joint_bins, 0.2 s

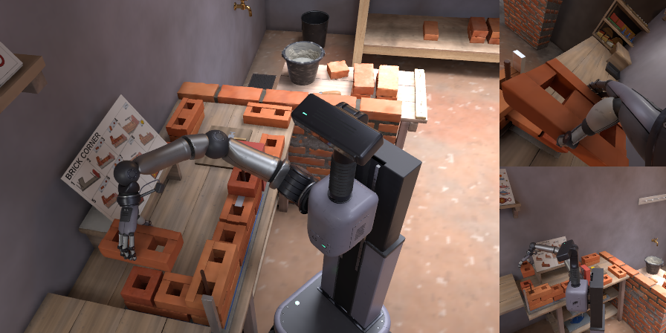R joints 135 54 53 64 -41 -75 -26, 552 -284 333, -12 18 -98, 83 56 0, 81, tips 12 -11 102, 18 99 98, 3 98 100, -11 99 96. Torso joints 679. Base. Camera 710 488 1344, -40 -56 -72, -77 64 -7

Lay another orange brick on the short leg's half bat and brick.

128 128 128 128 128 128 128 255 128 128 128 128 128 128 128 128 128 128 128 128 128 129 128 135
